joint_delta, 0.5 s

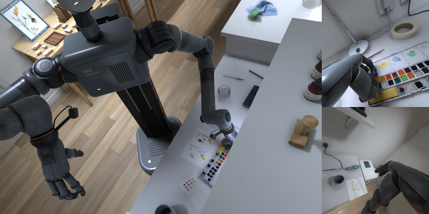R joints 76 69 -42 116 -107 94 -121, 494 -107 1258, 0 0 -100, 100 0 0, 96, tips 17 -13 122, 29 106 123, 6 107 125, -18 107 121. L joints -27 44 -17 104 3 -47 87, 373 421 758, 5 -23 -97, -64 -75 15, 3, tips 17 -31 108, 25 -56 109, 6 -44 70, -13 -41 62. Torso joints 756. Base. Camera 710 230 1796, -56 -9 -82, 17 96 -22

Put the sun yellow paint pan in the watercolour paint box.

L492517500499526536478498t501497499i500503499m500500500r500500500 B500500500
